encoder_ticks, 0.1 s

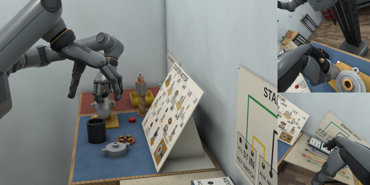R joints 56 79 -17 111 -101 96 -141, 499 -222 1187, 0 0 -100, 100 0 0, 96, tips 17 -13 122, 29 106 123, 6 107 125, -18 107 121. L joints 6 79 4 111 120 -98 -78, 411 357 980, 0 2 -100, 30 95 2, 42, tips 16 -16 123, 26 -75 124, 6 -74 123, -14 -43 56. Torso joints 637. Base. Camera 675 -1080 1461, -7 95 -31, 100 6 -5
2690,2951,1860,3311,893,3140,447,96,17,-13,122,29,106,123,6,107,125,-18,107,121,2119,2951,2098,3314,3415,931,1166,42,16,-16,123,26,-75,124,6,-74,123,-14,-43,56,637,0,0,2048

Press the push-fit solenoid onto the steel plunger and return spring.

2697,2947,1855,3307,891,3144,447,96,17,-13,122,29,106,124,6,107,125,-18,107,121,2118,2950,2094,3311,3415,927,1165,28,23,-68,100,24,-48,116,6,-49,114,-13,-43,56,636,0,0,2048
